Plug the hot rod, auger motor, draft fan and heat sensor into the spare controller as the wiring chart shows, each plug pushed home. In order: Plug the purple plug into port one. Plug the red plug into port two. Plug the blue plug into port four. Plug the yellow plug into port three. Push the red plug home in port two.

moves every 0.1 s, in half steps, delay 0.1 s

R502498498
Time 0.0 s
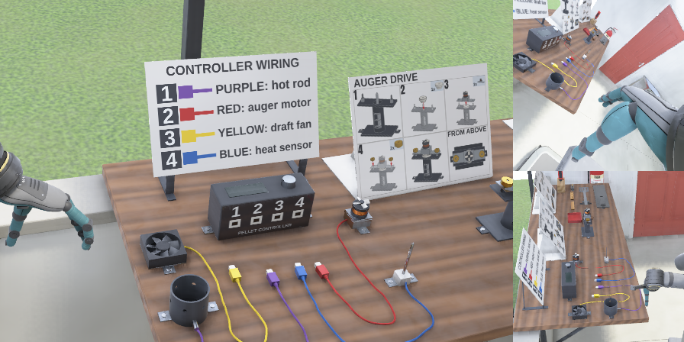C535 R440660426500600500599500514081t513490603i518589604m503590605e439637349

B500503500
B501511500
B503523500
R504502504 B505535500
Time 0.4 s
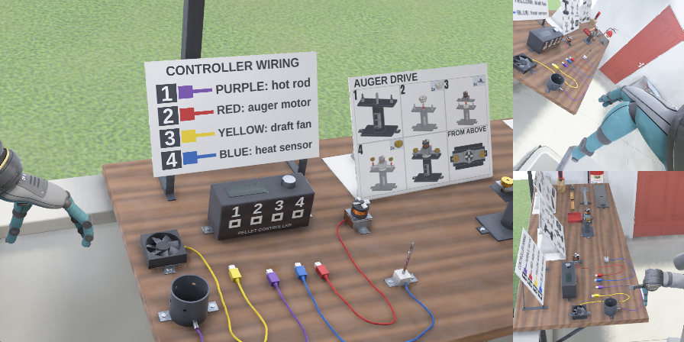C535 R440660430500600500599500514081t513490603i518589604m503590605e439637354

B506544500
B506552500
B507559500
B507564500
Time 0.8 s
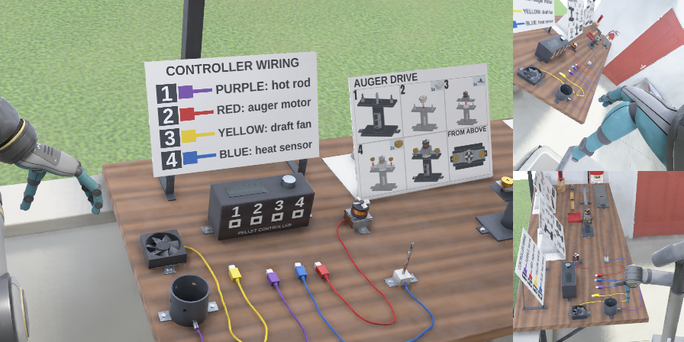C535 R440660449500600500599500514081t513490603i518589604m503590605e438637369

B508566500
B508566500
B508564500
B507560499
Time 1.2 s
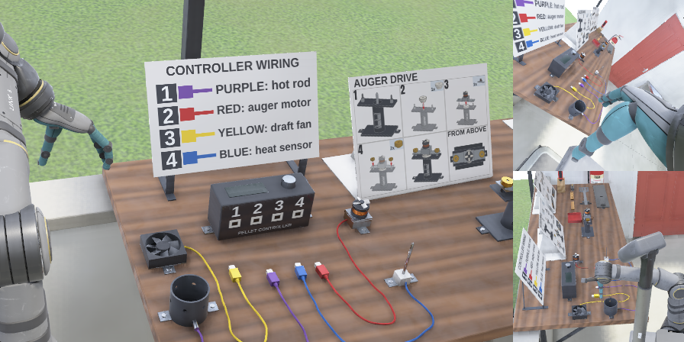C535 R439660481500600500599500514081t513490603i518589604m503590605e438637403

B506554499
B505546500
B505536500
B504525500
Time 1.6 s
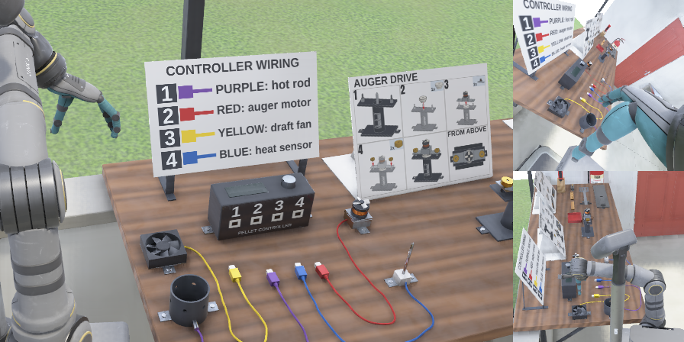C535 R439660502500600500599500514081t513490603i518589604m503590605e437637423

B502513500
hold
hold
hold
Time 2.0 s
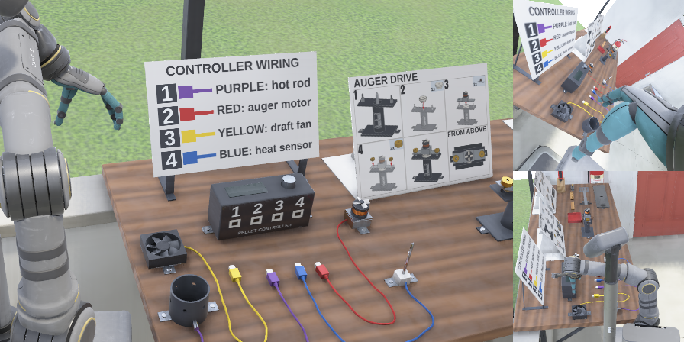C535 R439660504500600500599500514081t513490603i518589604m503590605e437637427

hold
R522508497t500502501i500498501m500497500
R546516495502498500500t500508501i500492501m500492500
R577528493504496502500t500511501i500489501m500488500
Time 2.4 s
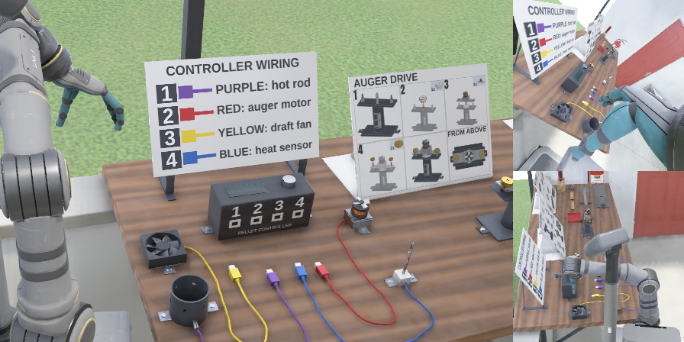C535 R440661504500600500599500514081t513491604i518588605m503588605e437637427

R599536492506496502500t500512500i500488500m500488500
R613544489508496502500t500512500i500489500m500488500
R621546489508496500500t500512500i500489500m500488500
R623548489508496500500t500514500i500488500m500488500
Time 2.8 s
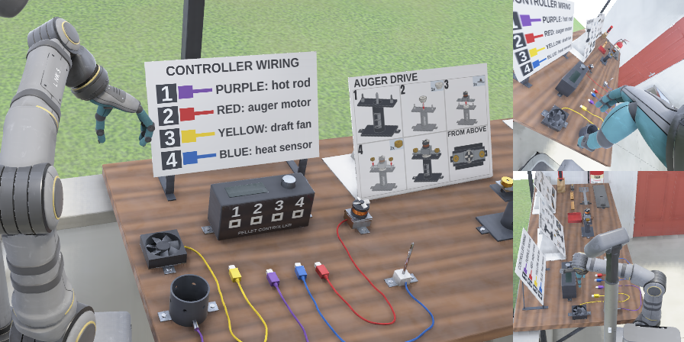C535 R459668503499600504599501517051t513507605i518571606m503571605e435637417

R625548490506496500500t500512500i500489500m500489500
R625552490506496500500t500509499i500495499m500497499
R623554489506494500500t500499500i500498500m500499500
R619560491508494500500t500499500i500499500m500499500
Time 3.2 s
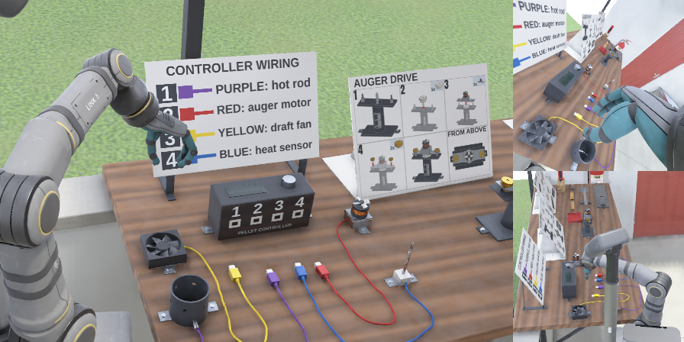C535 R477676502498600506598501519031t513519604i518561605m503563605e435638415

R615564491508494500500t501512497i500490498m500494499
R613570491508496500500t500501500i500498500m500498500
R609576491508496500500t500507499i500496499m500498499
R605584492508496500500t499495501i500504501m500501501
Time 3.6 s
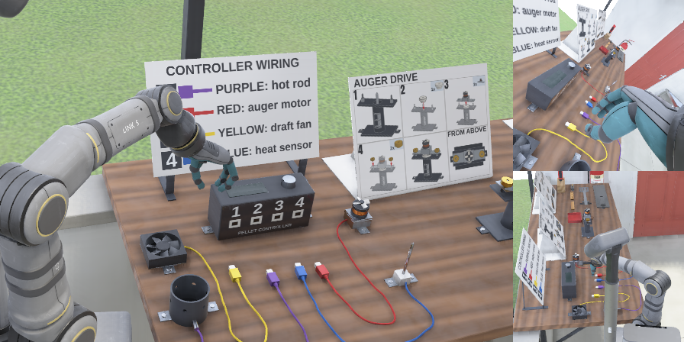C535 R497687500497599510597501522023t513522603i518556605m503559605e437637416

R599588492506496500500t500497501
R593594492506494500500
R589598493506494500500
R583604493508494500500
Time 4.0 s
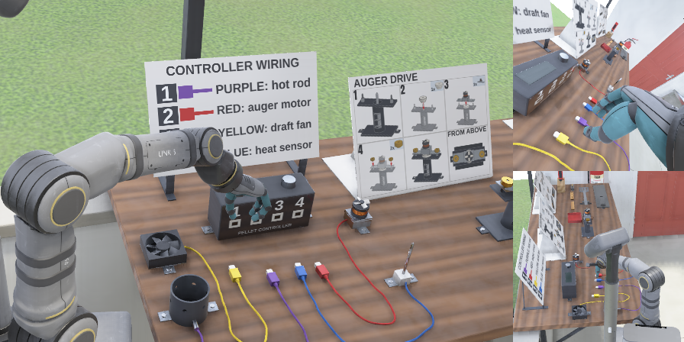C535 R514703499496599514597501525028t513519604i518559605m503560605e442637423

R576608495508496500500
R568608494508496500500
R562604494506496500500
R548584495506496500500
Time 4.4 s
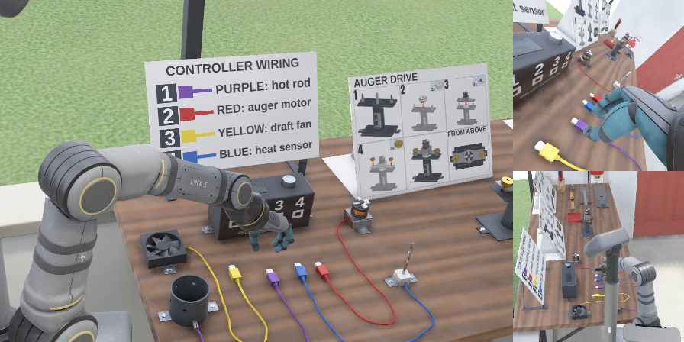C535 R527723498494598518596500528028t513519605i518559605m503560606e453639435

R536562496
R520536497
hold
hold
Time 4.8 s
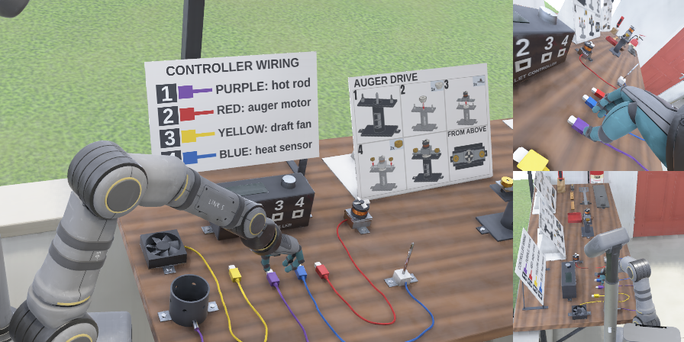C535 R532731497494598519596500530028t513519605i518559605m503560606e459642438

hold
hold
R500512504500496502500
R500526506500494502500
R500536506500494502500
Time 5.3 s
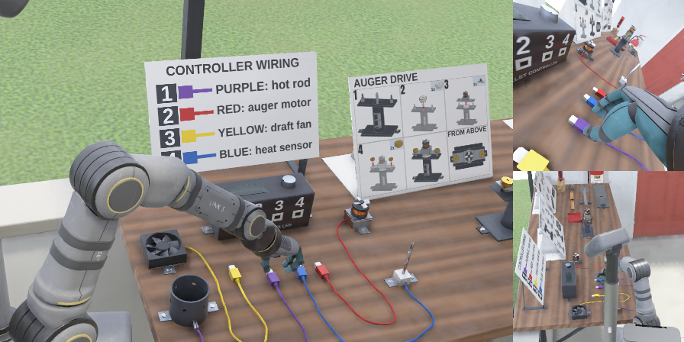C535 R532733498493598519595500531028t513519605i518559605m503560606e460642439

R500536504502496500500
R500532502
R500526500
R500518498
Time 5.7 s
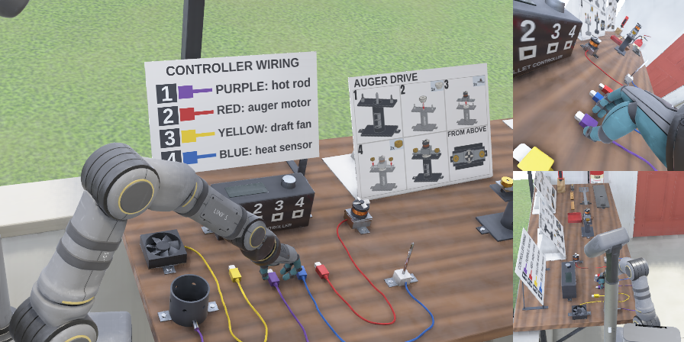C535 R532739499493598520595500533028t513519605i518559605m503560606e463644441

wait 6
R502498498
hold
hold
hold
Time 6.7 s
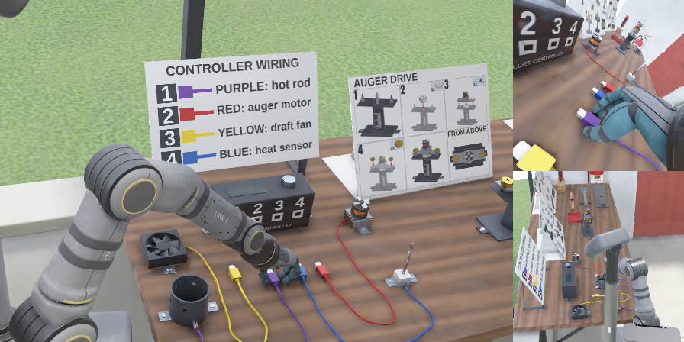C535 R532740499493598520595500533028t513519605i518559605m503560606e464644442

Rt500506500i500495500m500494500
hold
Rt500506500i500495500m500494500
Rt500505500i500495500m500494500
Rt500505500i500495500m500494500
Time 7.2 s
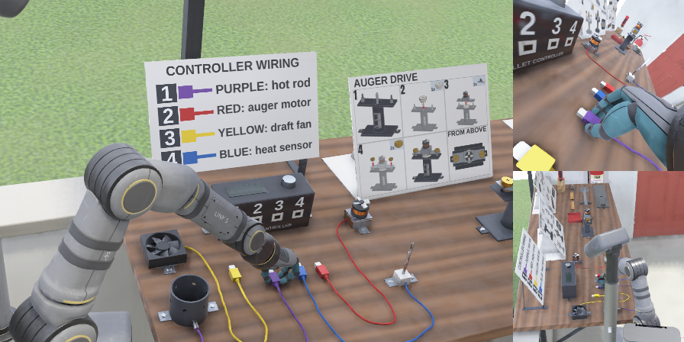C535 R532740499493598520595500533017t513525605i518554605m503554606e464644442

Rt500501500i500498500m500499500
Rt500507498i500496499m500498499
Rt501514495i500493497m500496497
Rt501518494i499490496m500494497
hold
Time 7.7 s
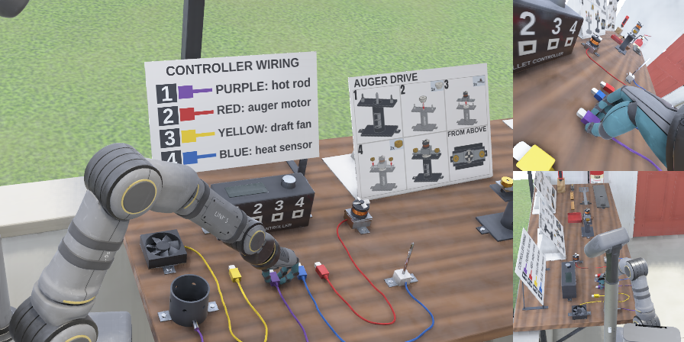C535 R532740499493598520595500533013t513526605i518552605m503552606e464644442

R500488498i499489496m501493497
R500470500
R494456506
R483454517500498500500
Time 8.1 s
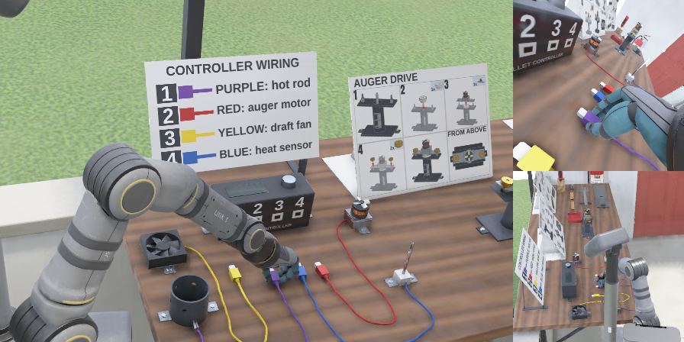C535 R532737499493598520595500533013t513527605i517552605m504552605e462643440

R464462536
R444474557
R432484570
R429490576
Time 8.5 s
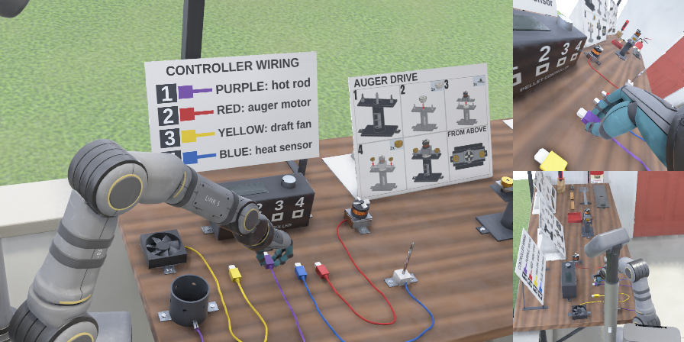C535 R525732506493598520594500534013t513527605i517552605m504552605e456642442

R440494570
R456496559
R474498540
R487498521
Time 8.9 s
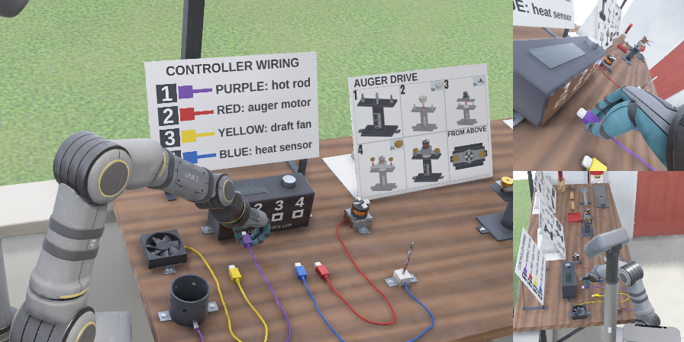C535 R515731518493598520594500533013t513527605i517552605m504552605e452643447

hold
R500498500
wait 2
R500502502
R498502508
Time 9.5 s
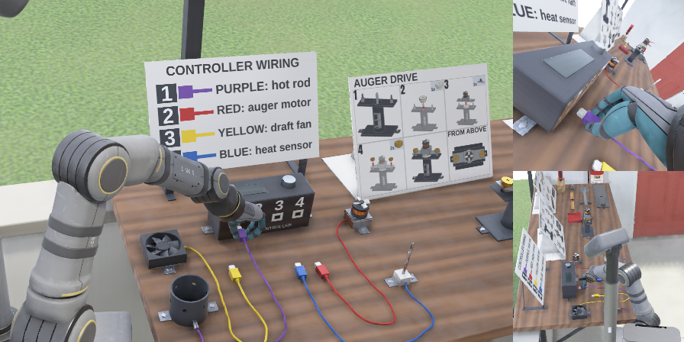C535 R514731520493598520594500533013t513527605i517552605m504552605e452643448

R495502512
R495500512
R495500510
R497498512e491504511
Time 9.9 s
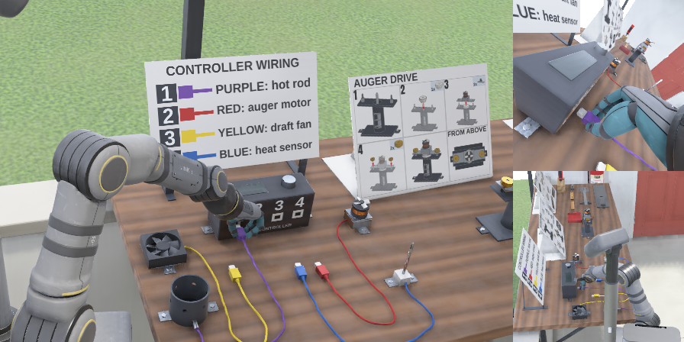C535 R513731522493598520594500533013t513527605i517552605m504552605e451644449

R497498512t502517494i500490497
R495498510
R498500506
hold
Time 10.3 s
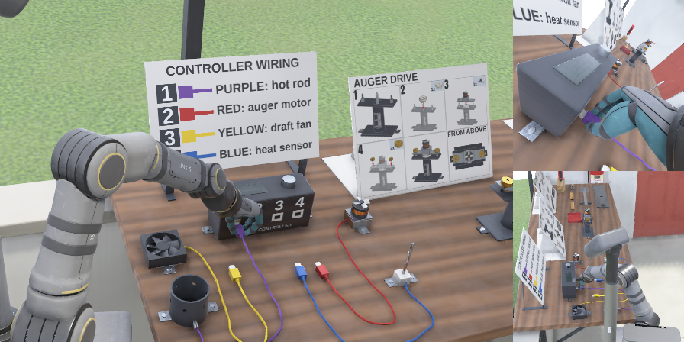C535 R513731523493598520594500533013t513527604i518552605m504552605e450644451

hold
hold
R498500504t504526488i499484493m500490496
R498500506t506537480i498477489m500486494
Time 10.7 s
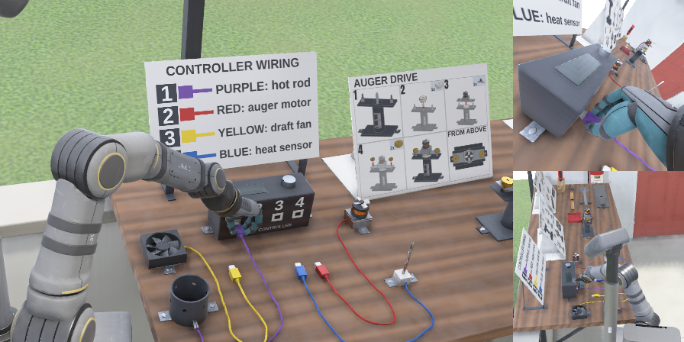C535 R513731524493598520594500533013t512527604i518552605m504552605e450645451

R495500510500504500500t507537479i498476488
R493500512500508500500m500485493
R489500515500512500500
R489500515500514500500
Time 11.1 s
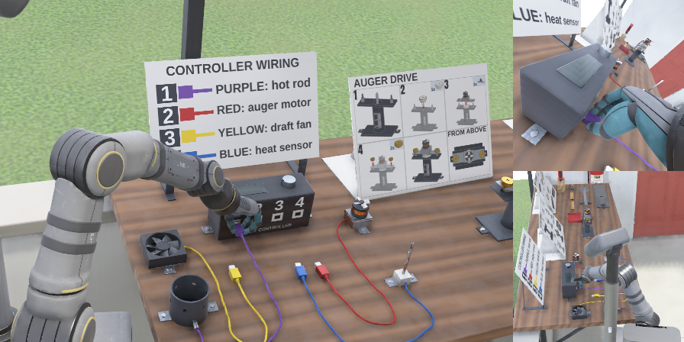C535 R512731525493598520595500530012t511528604i519551605m503553606e450645452

R487500517502514500500
R487500517502512500500
R487500519502508500500
R487500519500506500500
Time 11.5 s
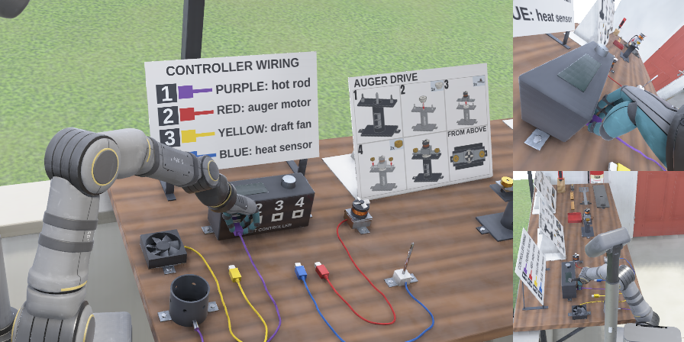C535 R511731526495598520598500522011t509528604i519551605m502553606e447646455

R489502517500504500500
R489502515t511536479
R491502515502496500500
R493500516502490500500
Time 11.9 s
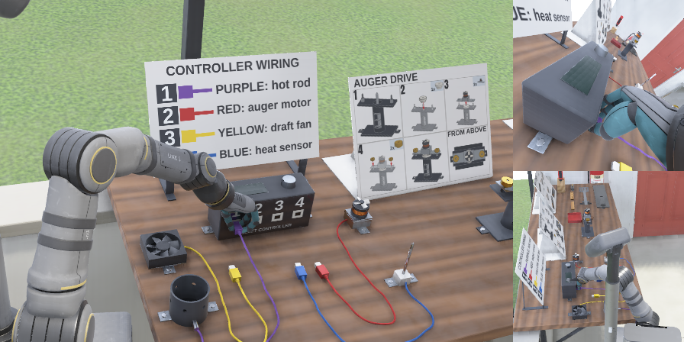C535 R511731527496598520598500519011t509529604i519551605m502554606e446647456

R493500514502486500500t509535480
R495500512502486500500
R495500510
R498500506502492500500
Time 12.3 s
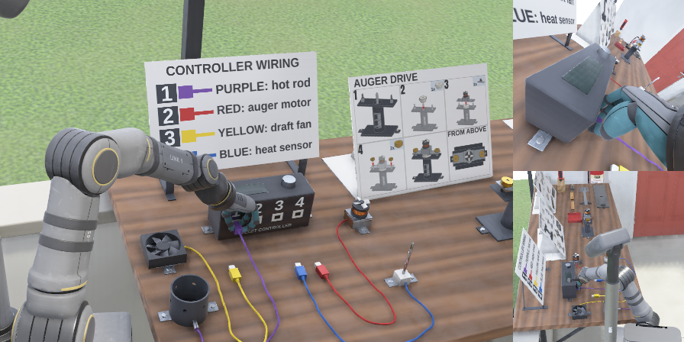C535 R511731527495598520597500525011t509528604i519551605m502553606e447646455

R500500502
R500500498502494500500
R500500498
hold
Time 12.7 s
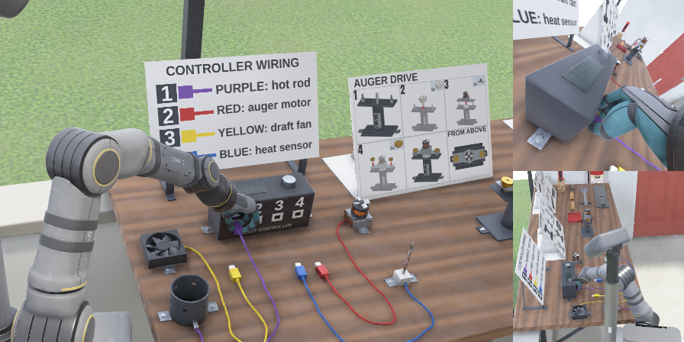C535 R511731526495598520596500528012t510528604i519551605m502553606e448646454

R500500500
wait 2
Rt503520492i498487495m501492497
Rt499500500i500499500m500499500
R500498500t500499500i500501500m500501500
Rt500499500i500502500m500502500
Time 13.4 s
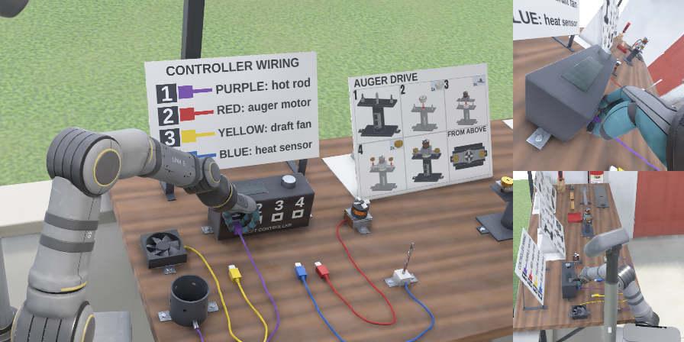C535 R511731526494598520596500528014t510526604i519552605m502554606e448645454

Rt501499500i500502500m500502500
Rt501498500i500502500m500503500
Rt502492500i500507500m500506500
Rt502493500i499506500m501504499
Rt501496500i499503500
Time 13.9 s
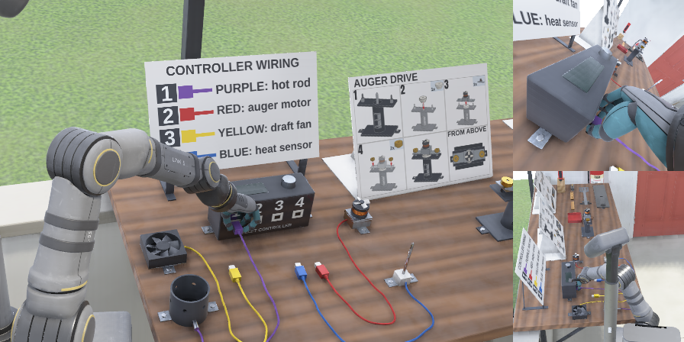C535 R511731526494598520596500528025t511521604i519558605m502559606e448645453

Rt501499500
hold
R502498498
R502492496
R504480492
R511470487500498500500
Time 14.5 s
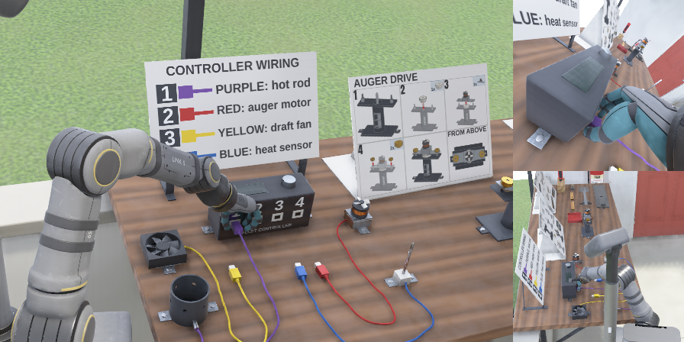C535 R511730526494598520596500528028t512519604i518559605m503560605e448645453

R521466479
R544472473500496500500
R570486466500494500500
R597498460500494500500
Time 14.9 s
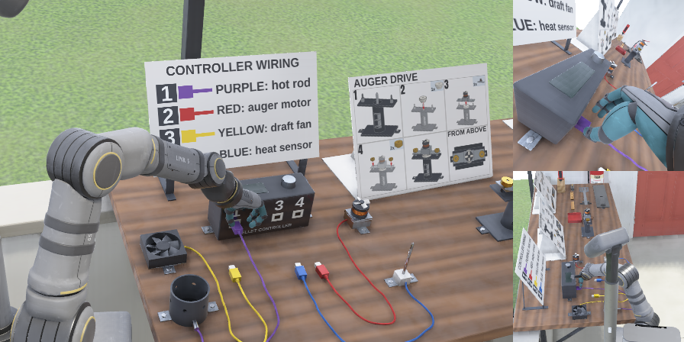C535 R516725523494598520595500530028t512519604i518559605m503560605e451644449

R615506453500492502500
R623508451500492500500
R627510448500492500500
R625516449500492500500
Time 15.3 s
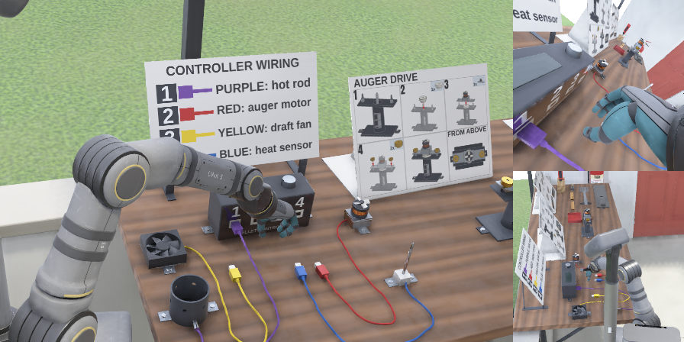C535 R535726515493598519594500534028t513519604i518559605m503560605e464647447

R619524451502494500500
R603526456502494500500
R580524465
R551518477
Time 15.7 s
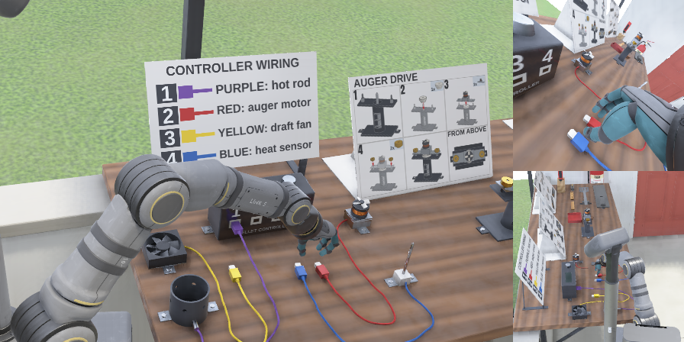C535 R552730508492598519593501538028t513519604i518559605m503560605e475652445

R527510488
hold
R502500498500498500500
R500498498
